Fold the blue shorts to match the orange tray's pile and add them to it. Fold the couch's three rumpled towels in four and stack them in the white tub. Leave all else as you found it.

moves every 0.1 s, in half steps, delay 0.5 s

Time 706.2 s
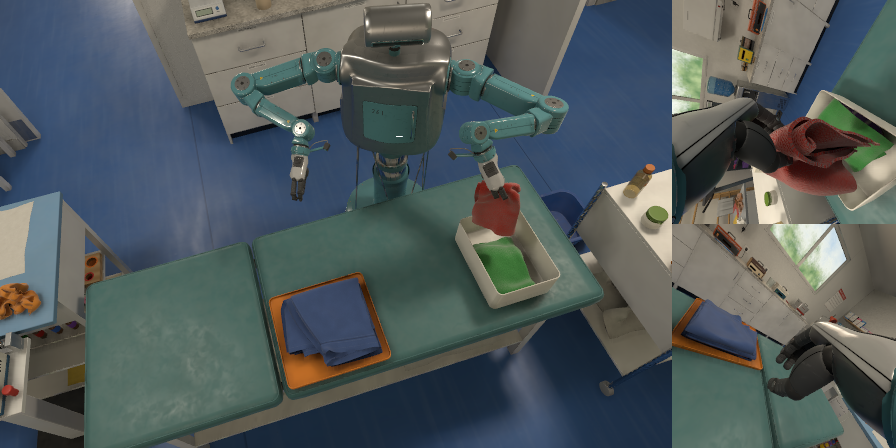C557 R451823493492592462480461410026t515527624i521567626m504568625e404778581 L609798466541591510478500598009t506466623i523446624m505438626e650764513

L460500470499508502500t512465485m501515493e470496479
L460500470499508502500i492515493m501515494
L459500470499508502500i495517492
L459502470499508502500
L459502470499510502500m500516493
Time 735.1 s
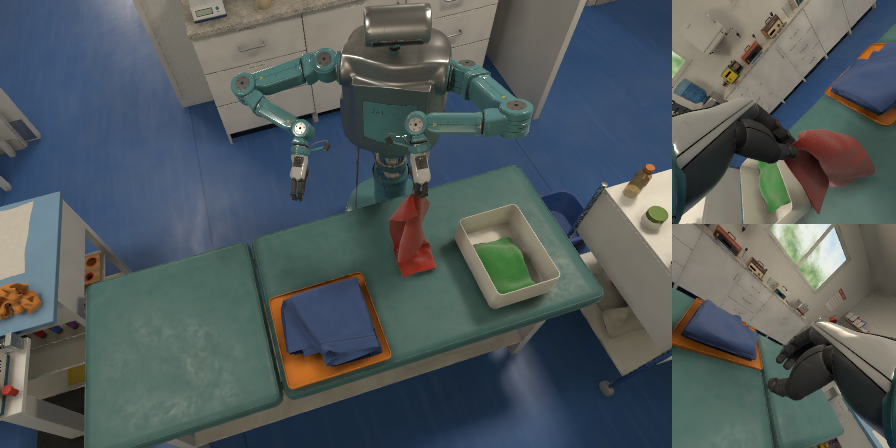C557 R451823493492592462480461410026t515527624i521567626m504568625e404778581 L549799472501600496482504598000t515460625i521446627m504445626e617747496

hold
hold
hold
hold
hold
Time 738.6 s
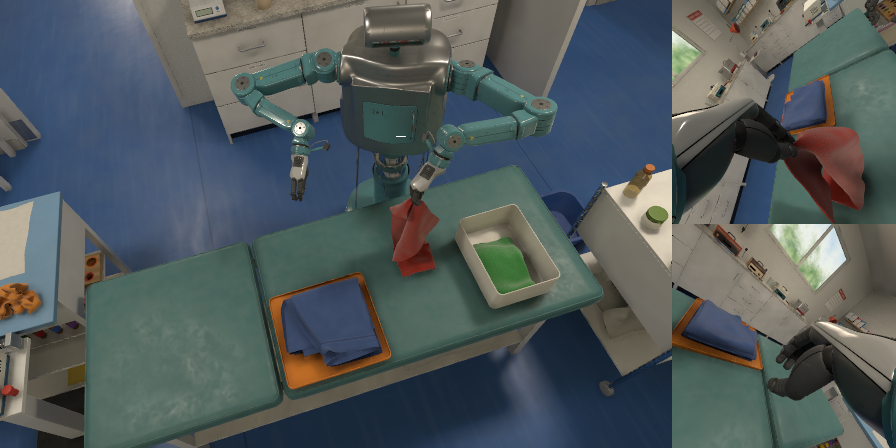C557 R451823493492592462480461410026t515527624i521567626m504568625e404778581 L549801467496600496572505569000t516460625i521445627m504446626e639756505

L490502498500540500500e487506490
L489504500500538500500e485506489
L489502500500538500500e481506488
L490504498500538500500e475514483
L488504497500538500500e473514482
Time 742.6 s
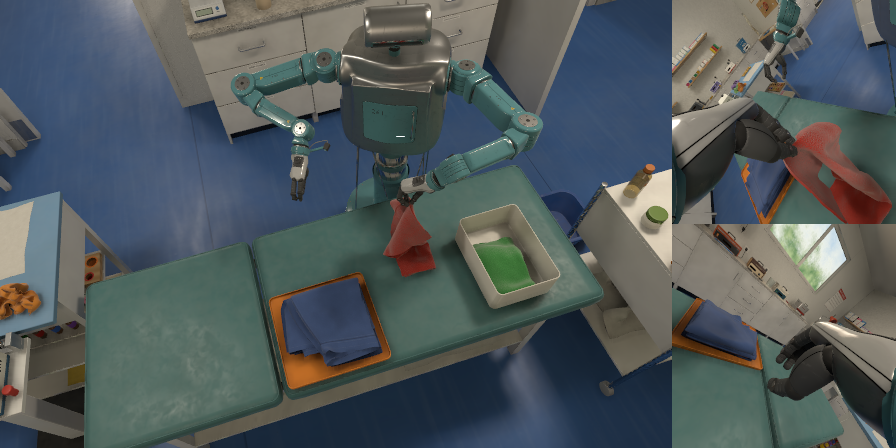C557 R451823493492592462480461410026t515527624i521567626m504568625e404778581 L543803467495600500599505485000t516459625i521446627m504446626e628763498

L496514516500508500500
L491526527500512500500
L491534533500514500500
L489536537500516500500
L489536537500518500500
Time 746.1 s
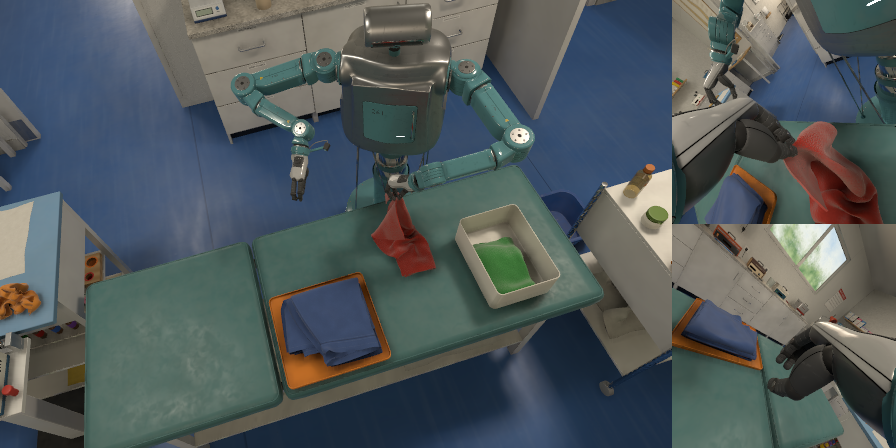C557 R451823493492592462480461410026t515527624i521567626m504568625e404778581 L536829491496600502590505456000t516459625i521446627m504446626e626776497

hold
hold
hold
L500512506498494499500
L498526514498488499500
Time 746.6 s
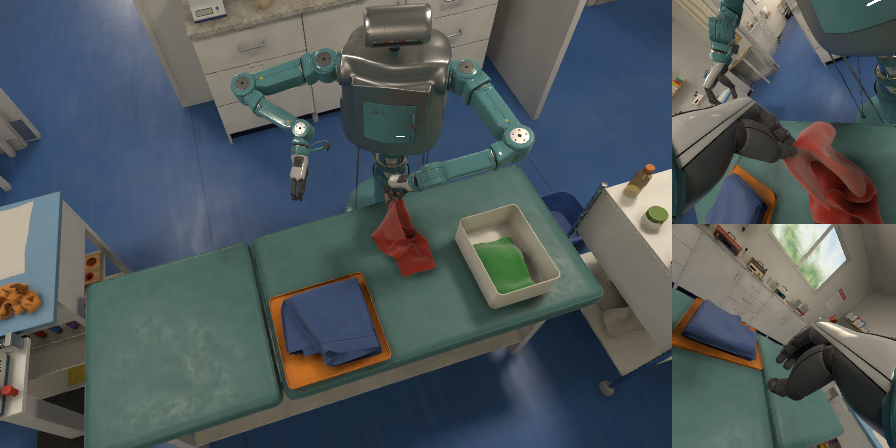C557 R451823493492592462480461410026t515527624i521567626m504568625e404778581 L536829491496600502590505456000t516459625i521446627m504446626e626776497

L500544526500480500500
L499556532500474500500e515512511
L499560534500472500500e511512509
L498558536500472500500
L498560536501474503500
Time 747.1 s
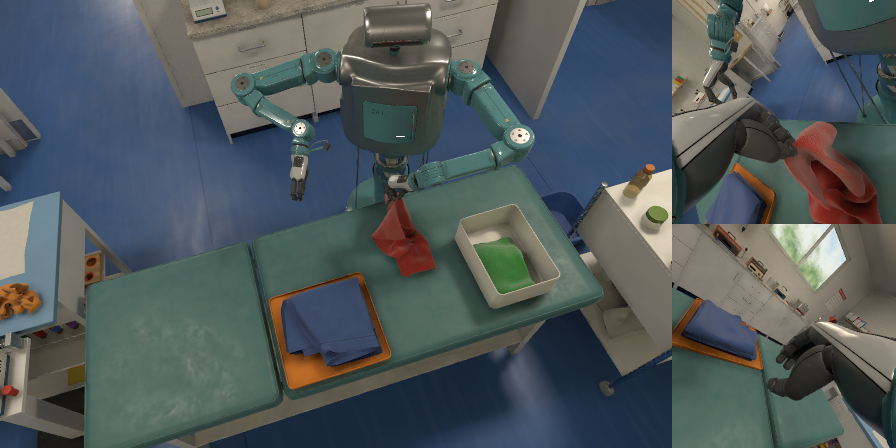C557 R451823493492592462480461410026t515527624i521567626m504568625e404778581 L536832493496600501592504460000t516459625i521446627m504446626e627776498

L499560534500478504500
L501560533500480504500
L502560531498480504500
L504562532498480504500
L505560530500482504500
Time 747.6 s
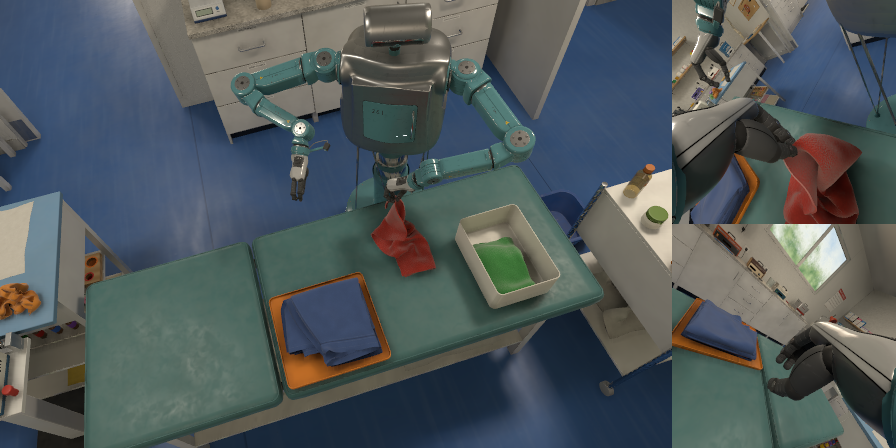C557 R451823493492592462480461410026t515527624i521567626m504568625e404778581 L536847501495600500598505483000t516459625i521446627m504446626e630781500

L504554526500484504500
L504546521499486502500
L504536517499488502500
L504526512499492502500t503466483
Lt502477489i499515493m500506496
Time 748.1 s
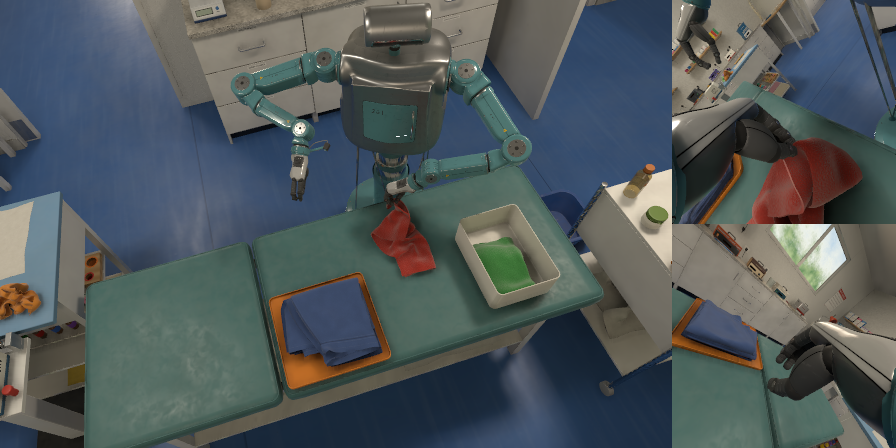C557 R451823493492592462480461410026t515527624i521567626m504568625e404778581 L536863510492600500600508501000t516459625i521446627m504446626e633796507

L501504503t500499497i500498498m500494498
Lt499514499i500486499m500488499
L500500500t498517500i499483500m500486500
Lt499518500i500486499
Lt500508500i500495499m500495500
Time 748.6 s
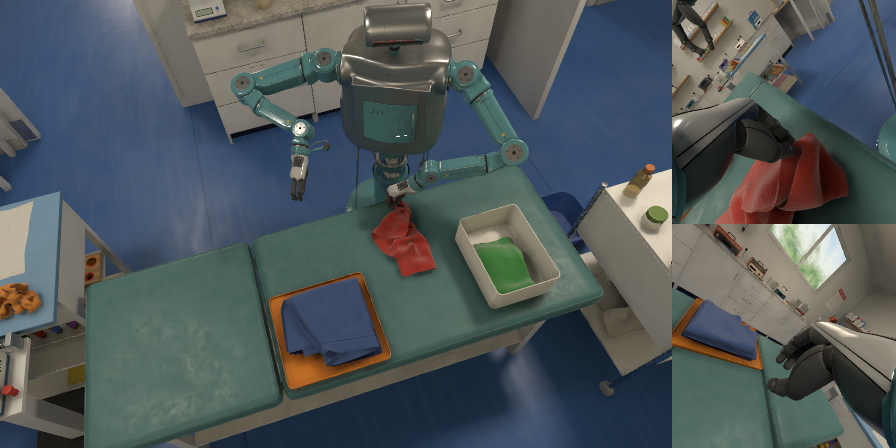C557 R451823493492592462480461410026t515527624i521567626m504568625e404778581 L537872514490600499599510509000t516459625i521446627m504445626e634804513

Lt500501500i500501500m500499500
Lm500501500
hold
hold
hold
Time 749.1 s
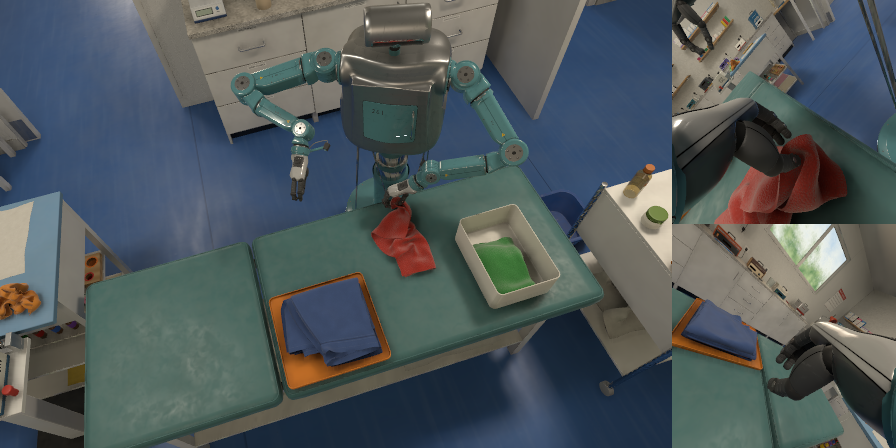C557 R451823493492592462480461410026t515527624i521567626m504568625e404778581 L537872514490600499599510510033t515477624i521429625m504430625e634804513

L501474498500492500500t500505500i500495500m500494500
L502446494500486500500t500510500i500490500m500490500
L505430487500478500500
L508428482502472501500e514480497
L509444473503466499500
L511466463503464497500
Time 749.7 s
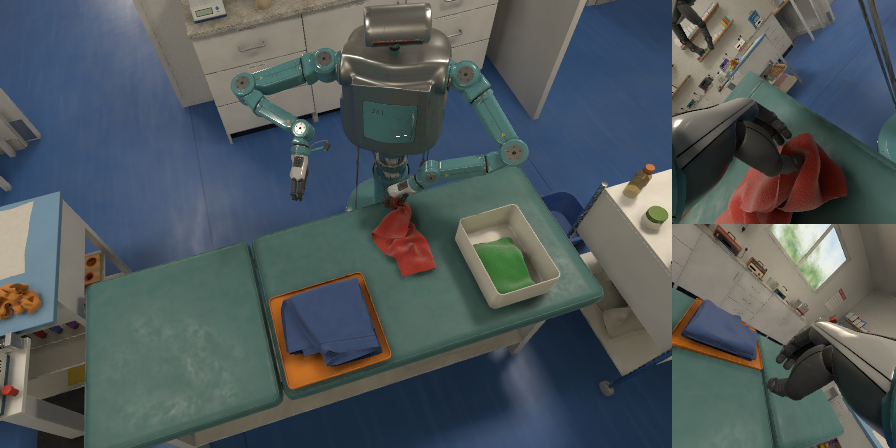C557 R451823493492592462480461410026t515527624i521567626m504568625e404778581 L537870514490600498599510512032t515476624i521430626m504430626e635804514

L513480453502462494500
L514484445502462494500
L514486436502460494500
L515488433504462495500
L516490431504462495500
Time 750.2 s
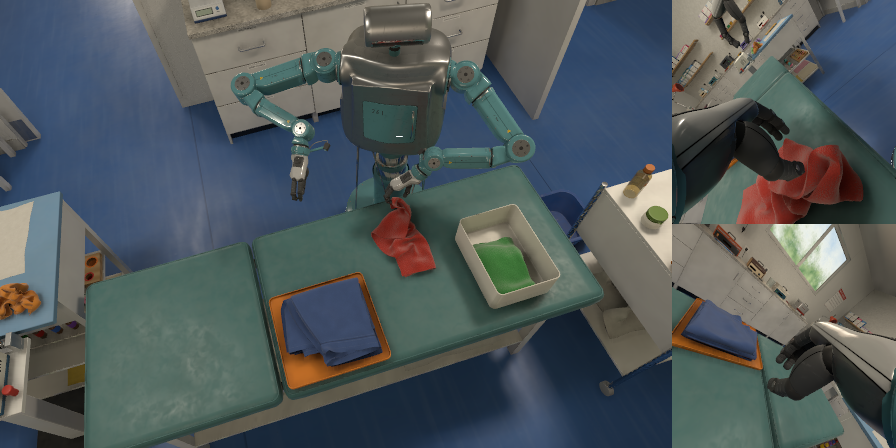C557 R451823493492592462480461410026t515527624i521567626m504568625e404778581 L539855508492600498592509537049t515485624i521421626m504421626e638801514

L516494431502462494500
L516496431502462494500
L514498434504462495500
L516504437509462495500e477494482
L516510435511464494500
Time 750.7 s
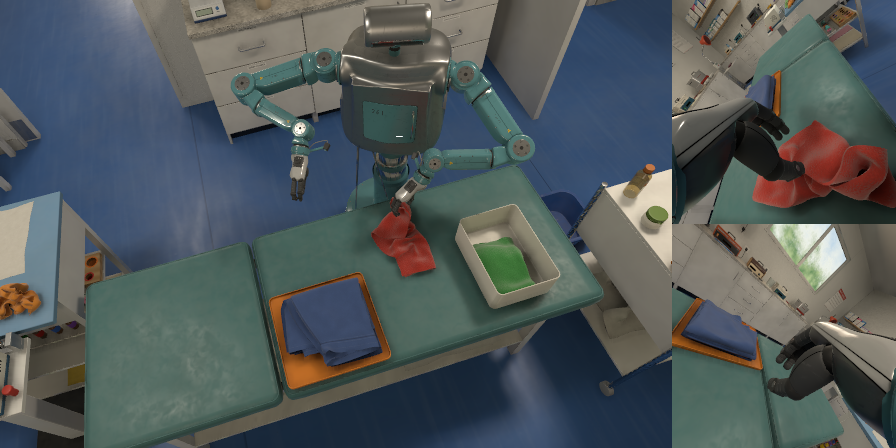C557 R451823493492592462480461410026t515527624i521567626m504568625e404778581 L543851491497600499574503567050t515486624i521421626m504421626e636800512

L517518433513464495500
L517524433512464496500
L516530435512464496500
L516536437515464495500
L515544439515464495500
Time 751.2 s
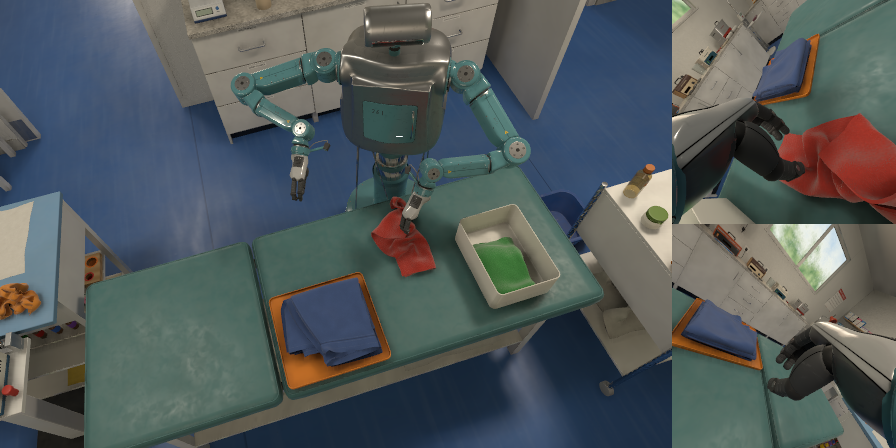C557 R451823493492592462480461410026t515527624i521567626m504568625e404778581 L548852474501600506547494588050t515486624i521421626m504421626e631800508

L514548441513466495500
L513552449512466496500
L510556454512468496500
L508564464510474498500
L507566473506482500500
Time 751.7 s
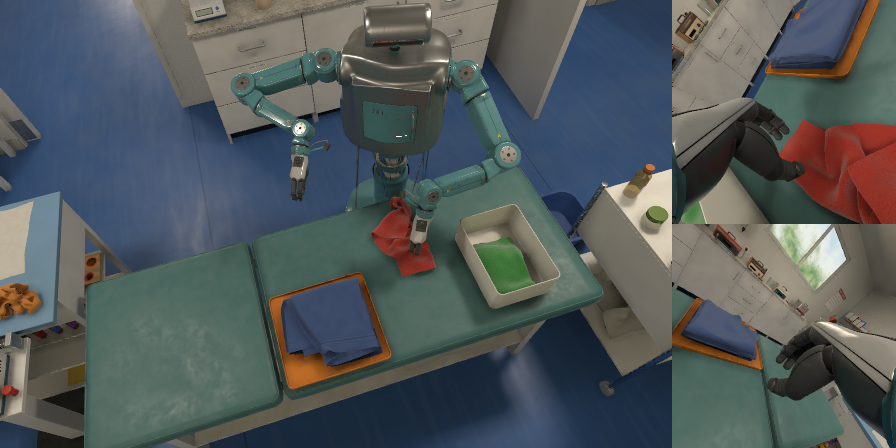C557 R451823493492592462480461410026t515527624i521567626m504568625e404778581 L552860458501598520515480597050t515486624i521421626m504421626e621802504

L505560483504488500500
L505546489503492499500
L500526494500496500500
L501508498
hold
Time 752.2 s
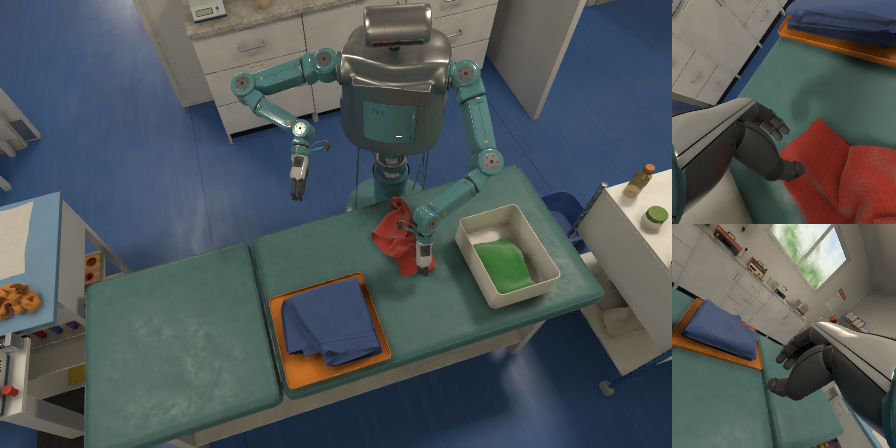C557 R451823493492592462480461410026t515527624i521567626m504568625e404778581 L554876447497595531490469595050t515486624i521421626m504421626e608806503

L500500500500500500500
L500500500
hold
hold
L498504504e503496497
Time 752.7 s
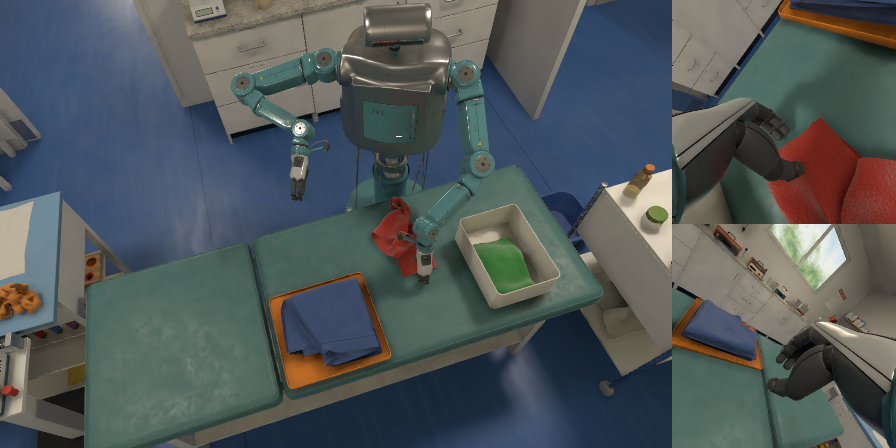C557 R451823493492592462480461410026t515527624i521567626m504568625e404778581 L555882446496595532486468594050t515486624i521421626m504421626e604808504

L497506507497500501500
L497504512
L497504518
L497502518
L497500518
L499500519
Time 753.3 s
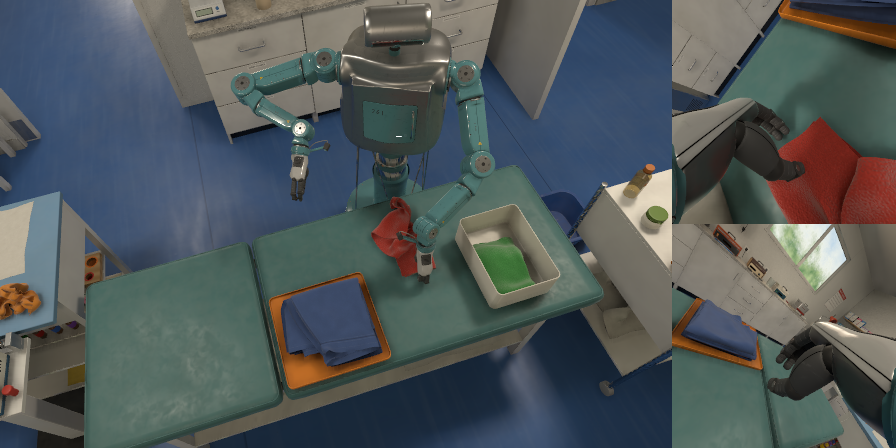C557 R451823493492592462480461410026t515527624i521567626m504568625e404778581 L554883446495595532486468594050t515486624i521421626m504421626e604808503

L498500521
L497500518
L498500516
hold
hold
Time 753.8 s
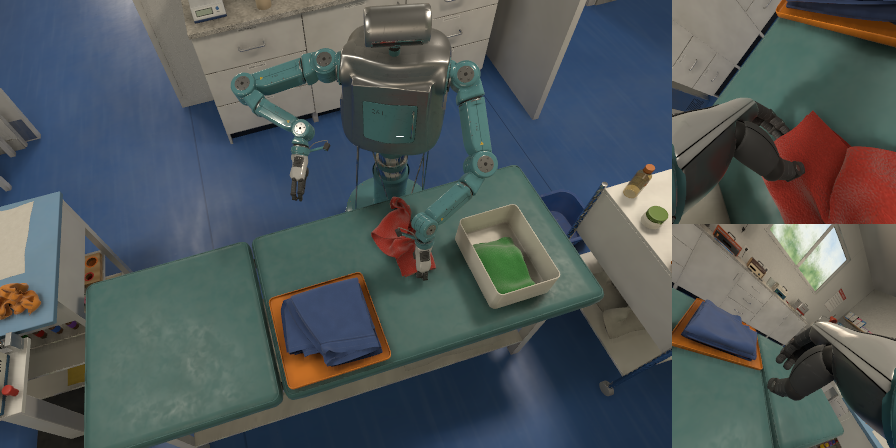C557 R451823493492592462480461410026t515527624i521567626m504568625e404778581 L554883450495595531486469594050t515486624i521421626m504421626e607809505

hold
hold
hold
Lt500496500i500504500m500504500
L500502500496502498500t500495500i500503500m500502500
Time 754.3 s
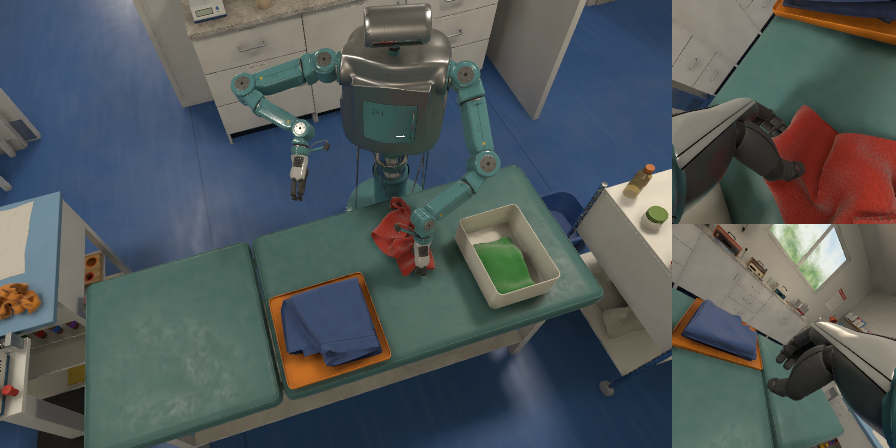C557 R451823493492592462480461410026t515527624i521567626m504568625e404778581 L553883454495595531486469594050t515486624i521421626m504421626e609810506

L500504500494502498500t501487499i500508499m500504499
L500506500492500499500t500497500i500504500m500504500
L498504499490500498500t500494499i500506499m500504499
L500504500490500498500t499501500i500502500m500502500
L501504498490500498500i500501500m500502500
L501506498t501491499i500507499m500503500
Lt502479494i500514496m500507498
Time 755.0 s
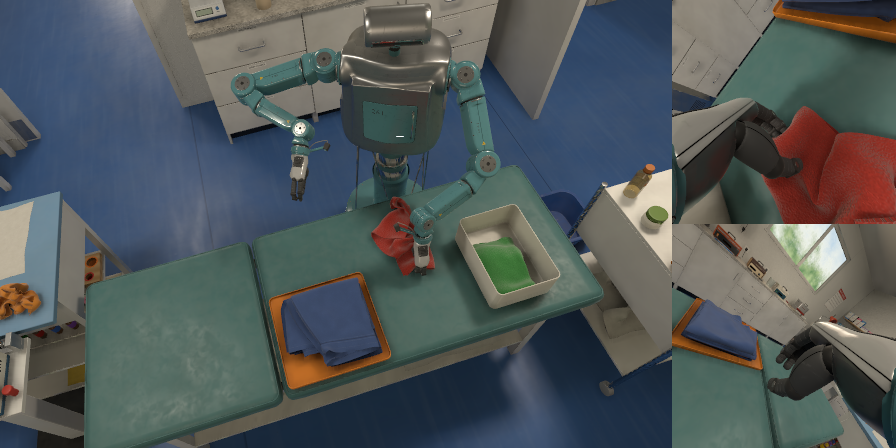C557 R451823493492592462480461410026t515527624i521567626m504568625e404778581 L553884454496596528487472595035t516477624i521427625m504425625e609811506

L500504500t503470490i499520494m500511497
L501502498498500499500t502475490i499517494m500511497
L501502498t502482493i499512496
L501504498t502482493i500513496m500508498
Lt502481492i500514495m500508498
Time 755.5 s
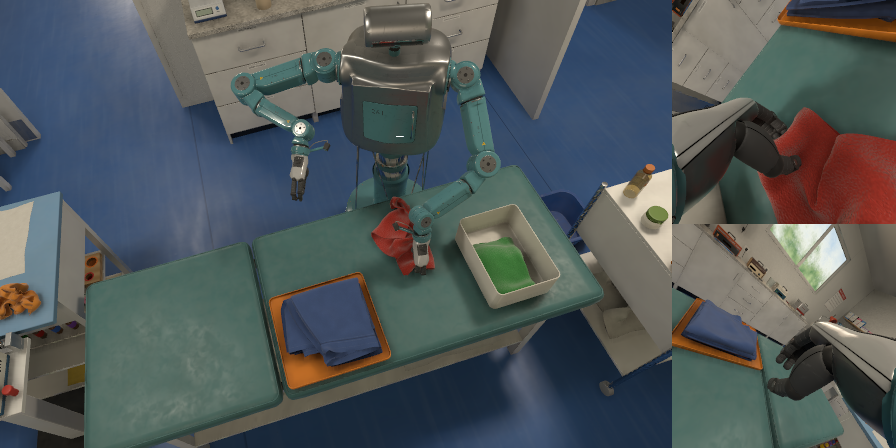C557 R451823493492592462480461410026t515527624i521567626m504568625e404778581 L553885453497598521487478597021t516469623i521436624m504430625e610812507

L501504498t503480492i500515495m500508498
L502504496t503478491i499516494m500509498
L502504496502500501500
L502504496504500502500t503477490i499517493m501509497
L502506496506500500500t503476490i500518493m501509497
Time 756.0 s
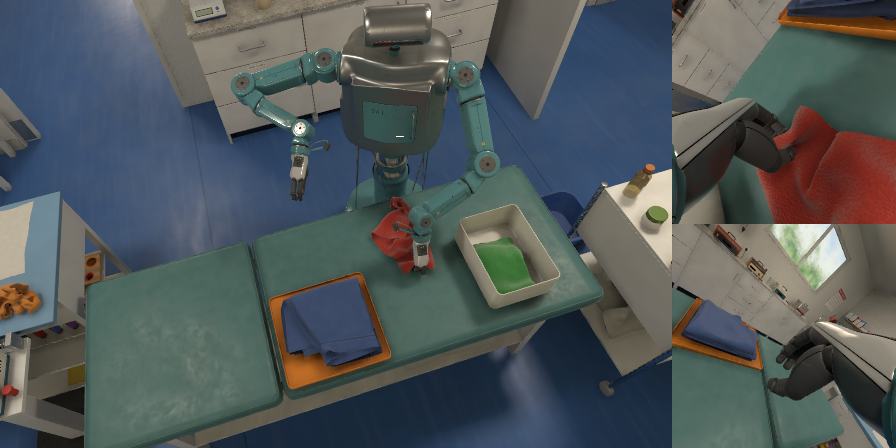C557 R451823493492592462480461410026t515527624i521567626m504568625e404778581 L553885453498598521487479597007t516462621i521441623m504437623e610812507

L502506494508500501500t503476489
L502506494508500501500t503475489i501518493m500509497
L502506494511500500500i500518492
L502506494513500501500t503474488i500518492m500509496
Lt503473488i499518492
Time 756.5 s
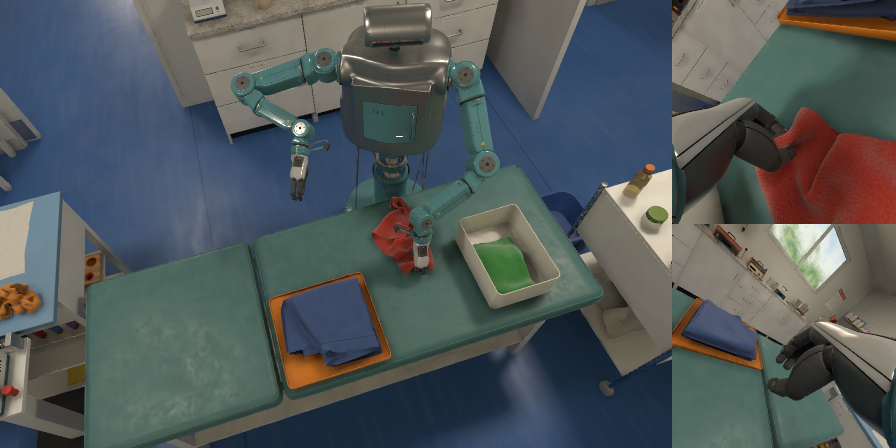C557 R451823493492592462480461410026t515527624i521567626m504568625e404778581 L553885452497597523487477596006t515462622i519442624m505440624e609811507

L503504497504500502500i500518492
Lm500508497
hold
hold
L500502500t503472487i498518492
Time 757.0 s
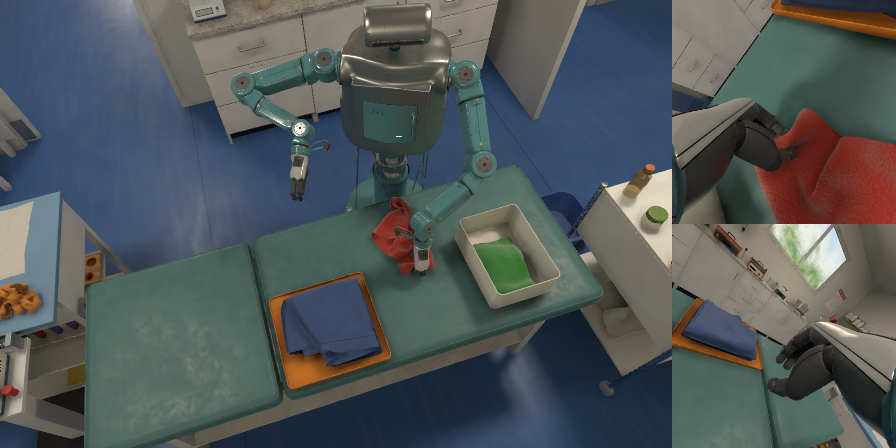C557 R451823493492592462480461410026t515527624i521567626m504568625e404778581 L553885452496595531487468594005t516463623i521443624m504442624e606810505

L500494500498498499500m501508497
L501482503496498498500
L500464506494500500500t502471487
L498452510494500500500m500508496
L499448513494498500500
L498448516492498499500i494518492m500509496
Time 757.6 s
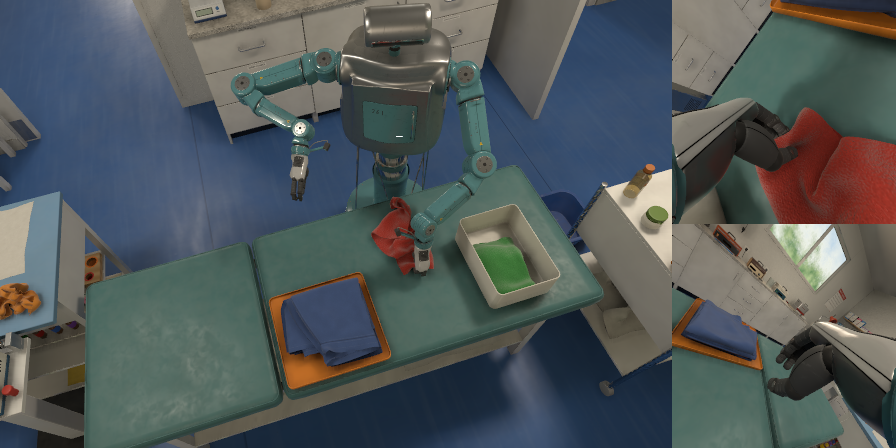C557 R451823493492592462480461410026t515527624i521567626m504568625e404778581 L553885452496595532487467594005t517463623i524444624m504443624e606810505

L495448517492498499500
L495450517492498499500t501470486
L496456516494500500500i491515494
L496464516494500498500m500510496e510486496
L496472514i492516493
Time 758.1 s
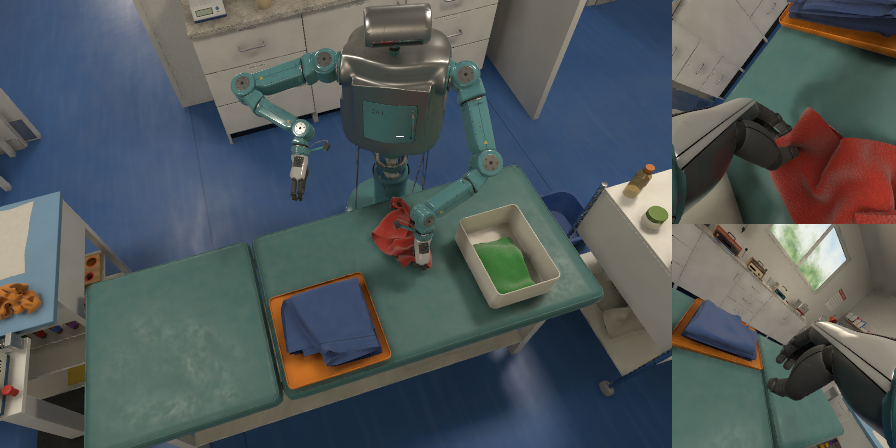C557 R451823493492592462480461410026t515527624i521567626m504568625e404778581 L553876453496596528486472595004t518463623i526444624m505443624e611808505

L498480510498498499500t504470486i494518492
L498490504t504469486m500511495
L500496500500500500500
L500500500i497519491
Li498520490
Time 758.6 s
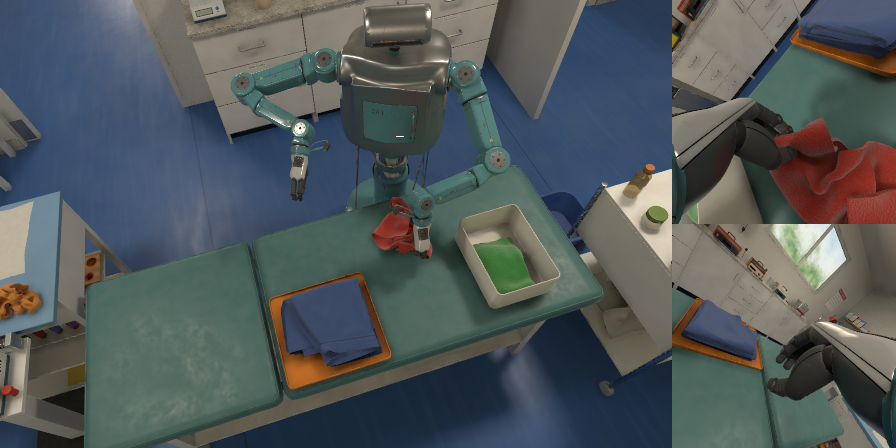C557 R451823493492592462480461410026t515527624i521567626m504568625e404778581 L552863458497598520484480597003t515462623i525446625m505443625e616805504

Lt507469485m501512495
hold
hold
Lt506468485
hold
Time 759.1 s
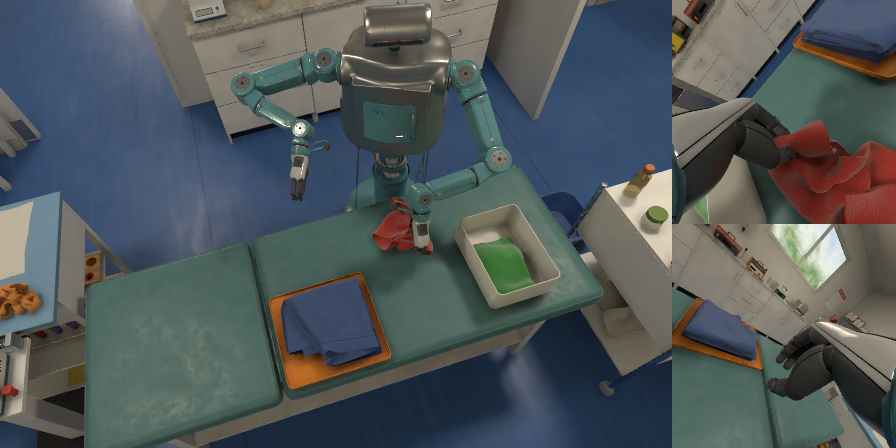C557 R451823493492592462480461410026t515527624i521567626m504568625e404778581 L552861459497598519484481597003t512462624i522446625m504443625e617805504

L498486506498500499500
L496468516m501512494
L491444527496500500500
L490426535494498500500
L488414538492498499500i497521490
L487410540493500497500e494472482
L488408538493500497500e490468478
L489408537493498497500e487452473
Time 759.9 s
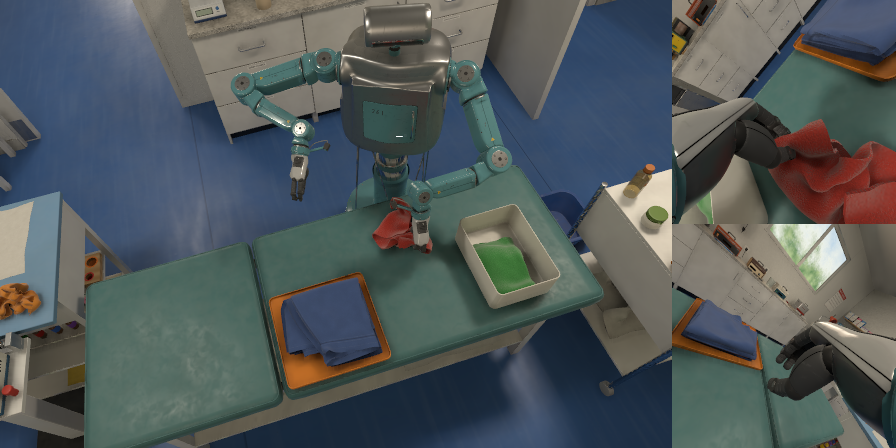C557 R451823493492592462480461410026t515527624i521567626m504568625e404778581 L551857461497598518484482597002t513462624i522446625m504443626e617804504

L489408537494498498500e485430468
L488406538494496498500e484412465
L489406537493496497500e481404468
L492406536493496497500e480396474
L492406529494496498500e482388482
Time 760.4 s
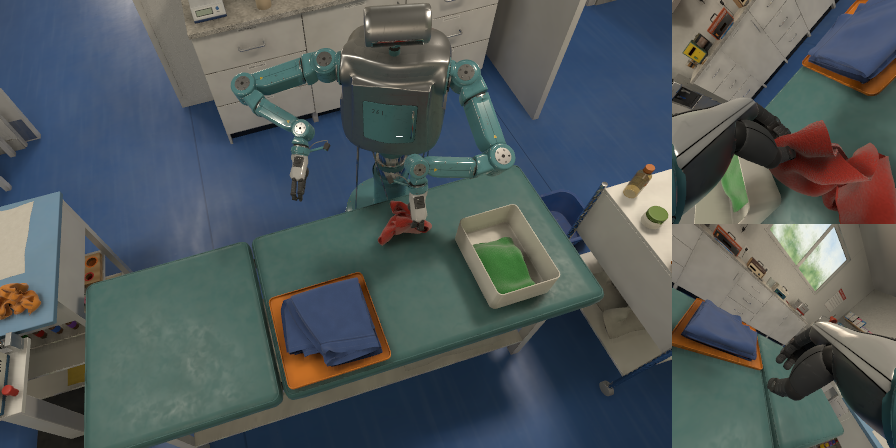C557 R451823493492592462480461410026t515527624i521567626m504568625e404778581 L549836470498599511483489598002t513462624i522446625m504443626e617798501

L495404522494496498500e484386491
L497402512494496498500e488388502
L498402506494496498500e494392510
Re500500500 L499402502496496498500e498390521
L503402499496496498500e504390532
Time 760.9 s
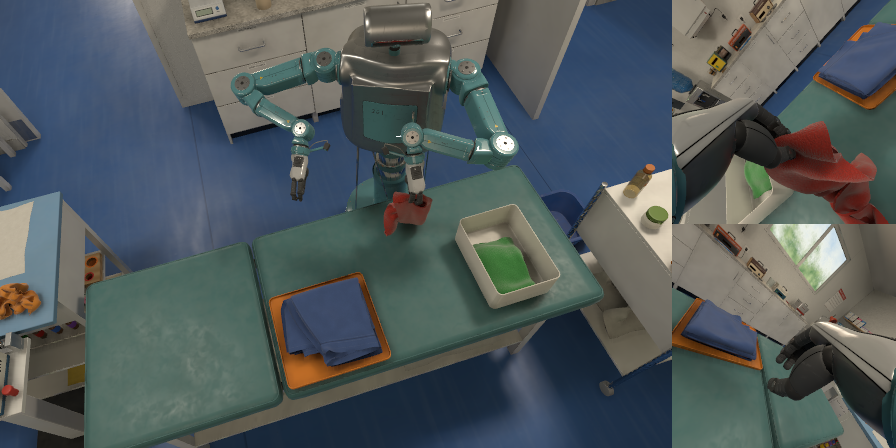C557 R451823493492592462480461410026t515527624i521567626m504568625e404778581 L546810480499600503479497598002t513462624i522446625m504443626e612771492

L503408497496496498500e508398538
L503422497496496498500e505414539
L502438496e505434535
L501454498497498501500e505450530
L503474499e502470520
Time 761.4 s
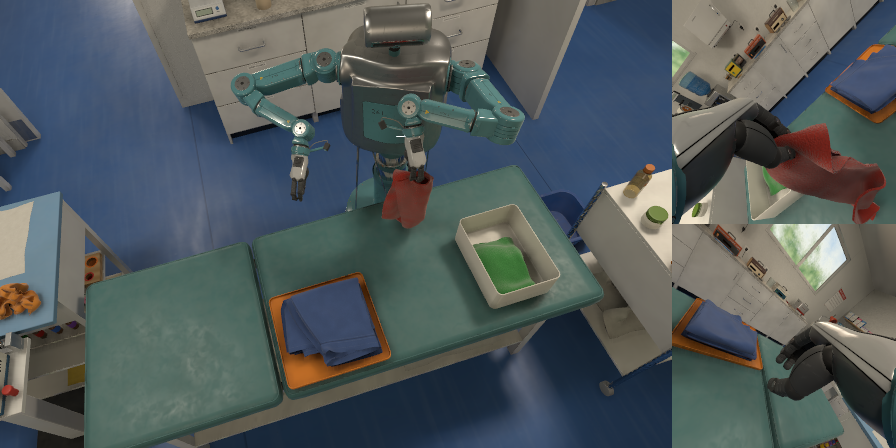C557 R451823493492592462480461410026t515527624i521567626m504568625e404778581 L546784482501600498475502597002t512462624i522446625m504442626e611742496

L503490499
L501498498
hold
hold
hold
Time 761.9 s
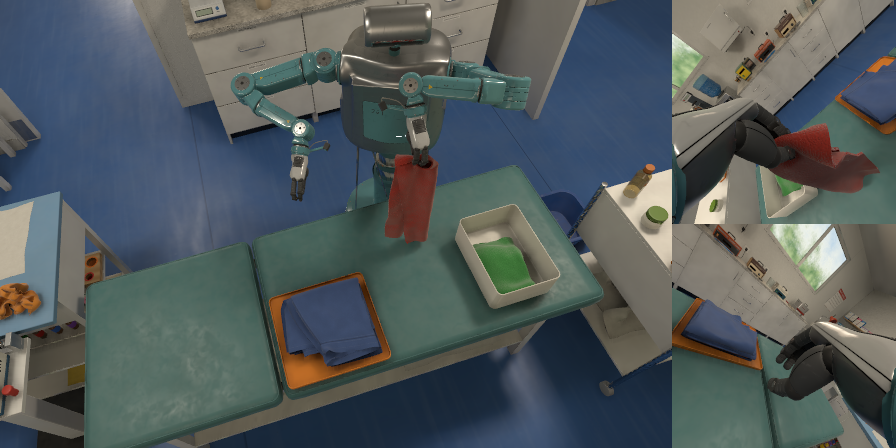C557 R451823493492592462480461410026t515527624i521567626m504568625e404778581 L547767481501600495473505596002t512462624i522446625m504442626e612725504

hold
hold
hold
hold
hold
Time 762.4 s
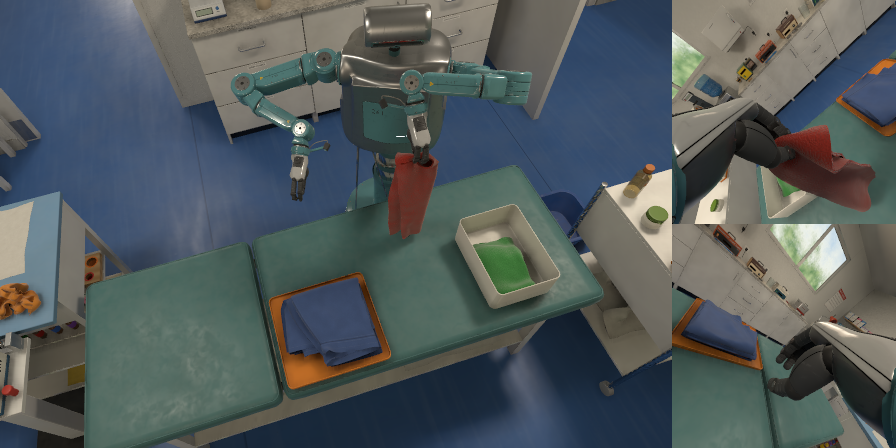C557 R451823493492592462480461410026t515527624i521567626m504568625e404778581 L547767481501600495473505596002t512461624i522446625m504442626e612725505

hold
hold
hold
hold
hold
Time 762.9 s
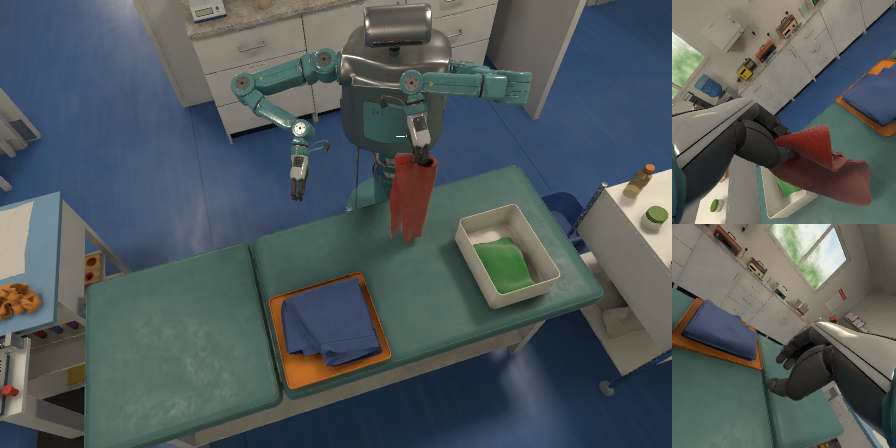C557 R451823493492592462480461410026t515527624i521567626m504568625e404778581 L547767481501600495473505596002t512461624i522446625m504442626e612725504

hold
hold
hold
hold
hold
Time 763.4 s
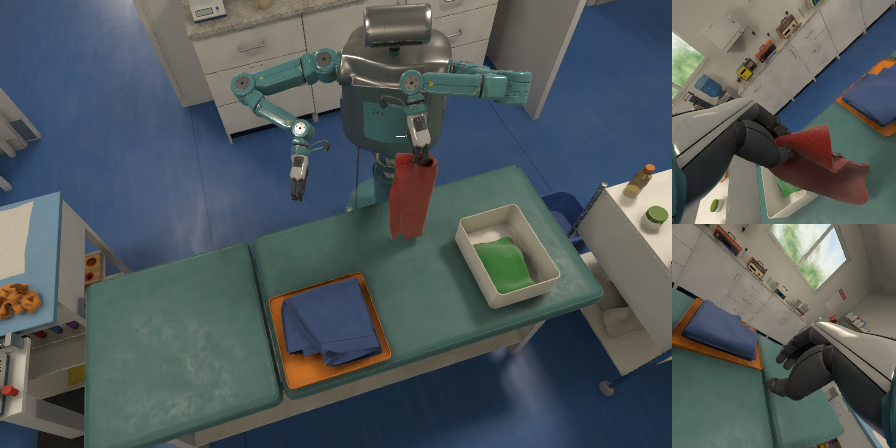C557 R451823493492592462480461410026t515527624i521567626m504568625e404778581 L547767481501600495473505596002t512461624i522446625m504442626e612725504

hold
hold
hold
hold
hold
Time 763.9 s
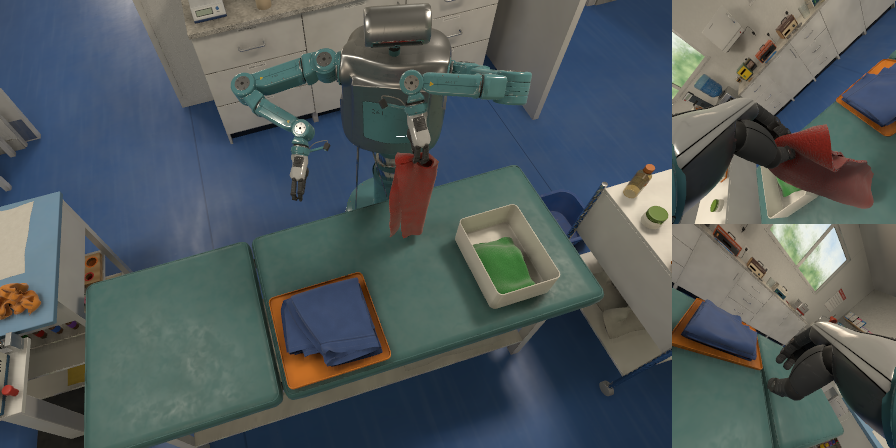C557 R451823493492592462480461410026t515527624i521567626m504568625e404778581 L547767481501600495473505596002t512461624i522446625m504442626e612725504

hold
hold
hold
hold
hold
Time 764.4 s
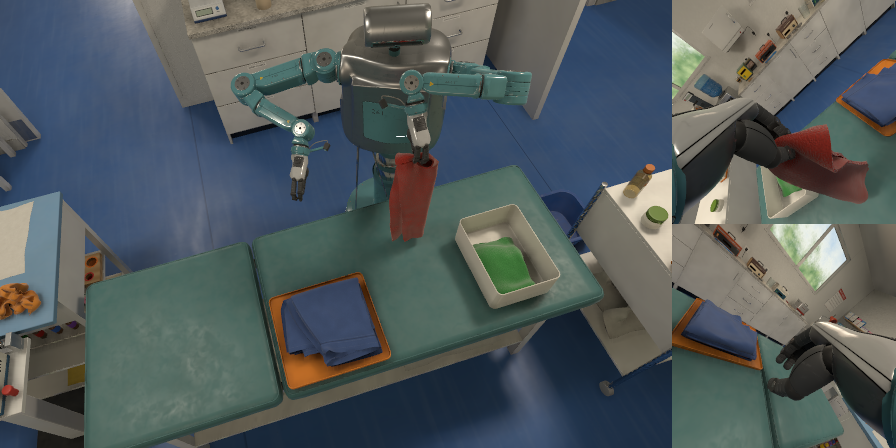C557 R451823493492592462480461410026t515527624i521567626m504568625e404778581 L547767481501600495473505596002t512461624i522446625m504442626e612725504

hold
hold
hold
hold
hold
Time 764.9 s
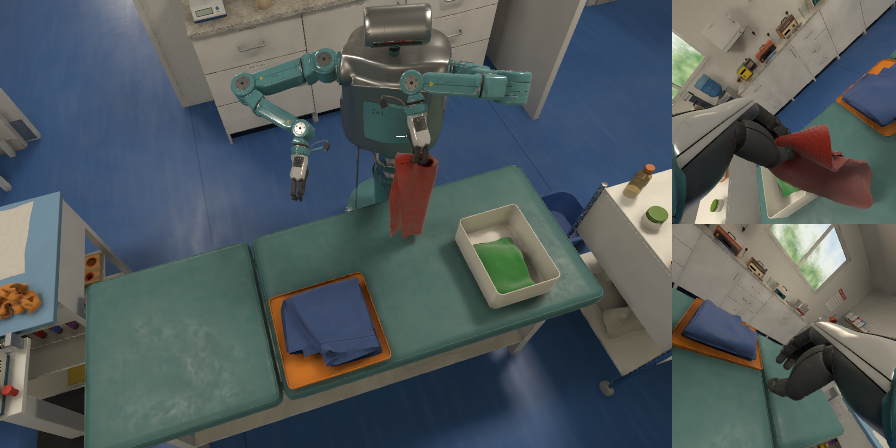C557 R451823493492592462480461410026t515527624i521567626m504568625e404778581 L547767481501600495473505596002t512461624i522446625m504442626e612725504

hold
hold
hold
hold
hold
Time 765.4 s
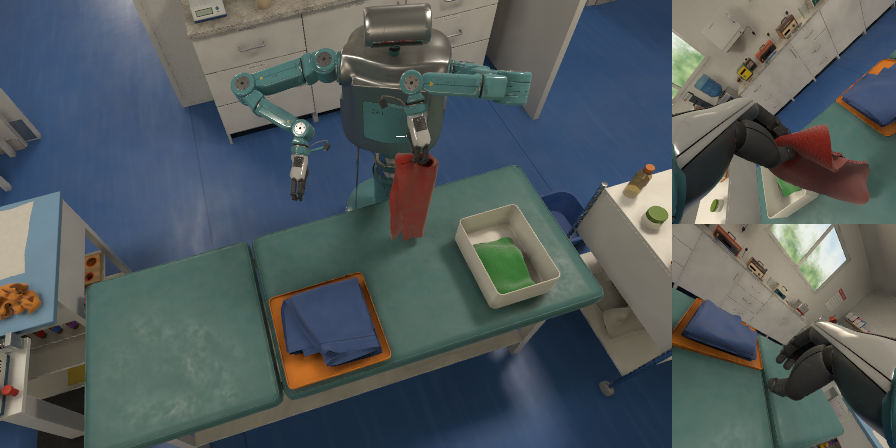C557 R451823493492592462480461410026t515527624i521567626m504568625e404778581 L547767481501600495473505596002t512461624i522446625m504442626e612725504

hold
hold
hold
L502486501500502500500e502484512
L506472500500506500500e511470524
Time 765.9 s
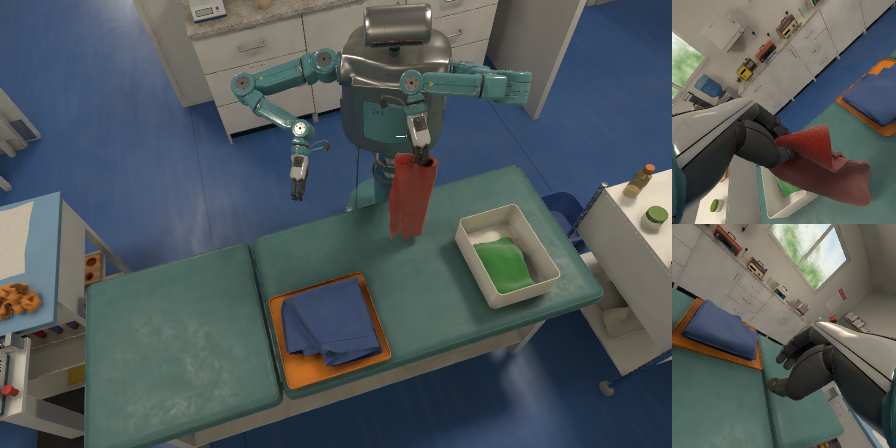C557 R451823493492592462480461410026t515527624i521567626m504568625e404778581 L547767481501600495473505596002t512461624i522446625m504442626e612725504

L513456501500508500500e519460536
L517448501500512500500e524466536
L520444500500512500500
L524446499500512500500
L526452500500512500500
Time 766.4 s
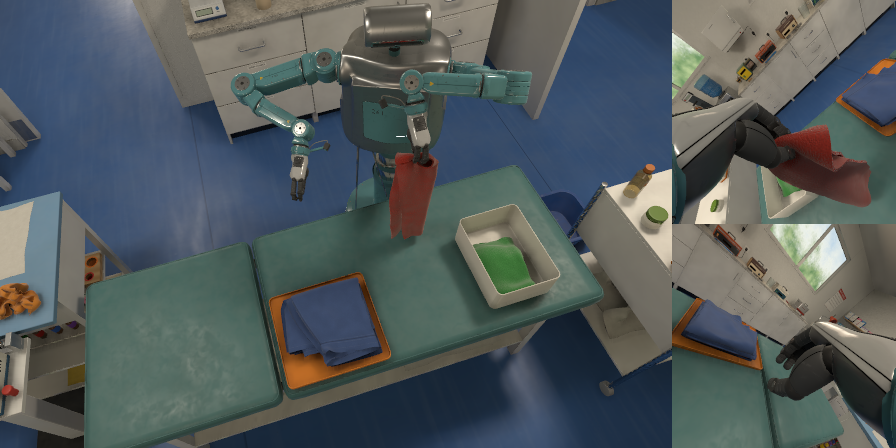C557 R451823493492592462480461410026t515527624i521567626m504568625e404778581 L547765481501600495474505596002t512461624i522446625m504442626e613722507

L528456501500514500500
L529462499500514500500
L530468500500514500500
L535474499500514500500
L539476499500514500500
